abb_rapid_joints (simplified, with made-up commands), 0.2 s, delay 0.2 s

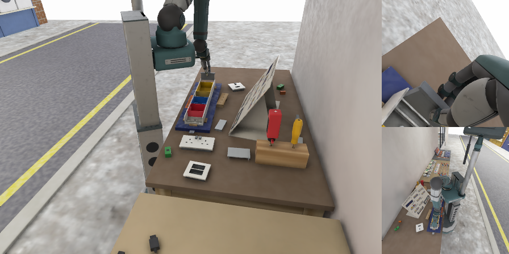R joints -48 53 134 -46 -17, 329 309 101, 18 -7 -98, 47 88 2, 9, tips 15 34 124, 23 58 126, 6 58 125. Torso joints 865. Base. Camera -164 -1141 688, 21 81 -54, 96 -27 -3
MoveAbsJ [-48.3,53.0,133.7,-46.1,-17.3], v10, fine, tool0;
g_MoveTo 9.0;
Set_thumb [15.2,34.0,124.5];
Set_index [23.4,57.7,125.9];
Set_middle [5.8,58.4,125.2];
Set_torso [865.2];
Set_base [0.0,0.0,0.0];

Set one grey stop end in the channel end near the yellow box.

MoveAbsJ [-48.3,54.8,132.7,-46.9,-17.3], v50, fine, tool0;
g_MoveTo 0.0;
Set_thumb [16.0,41.9,122.4];
Set_index [22.6,53.1,124.4];
Set_middle [6.3,55.2,123.9];
